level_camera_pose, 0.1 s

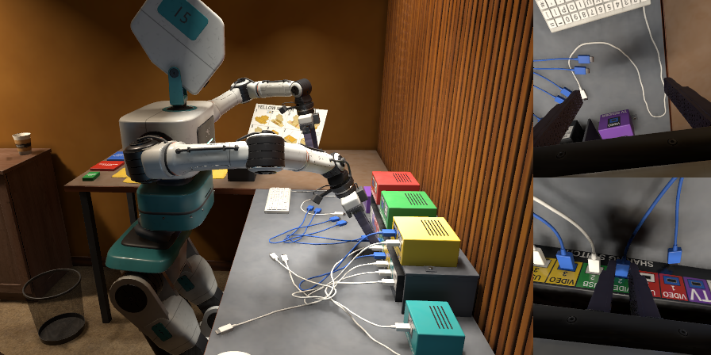R 304 583 1102, 50 86 -4, 9 0 100, 20. L 173 452 1517, 20 98 -4, 19 0 98, 128. Base. Camera 634, -1 33 94, 100 2 0
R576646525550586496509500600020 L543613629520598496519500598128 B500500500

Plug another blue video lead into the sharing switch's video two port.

R576646526550586496509500600035
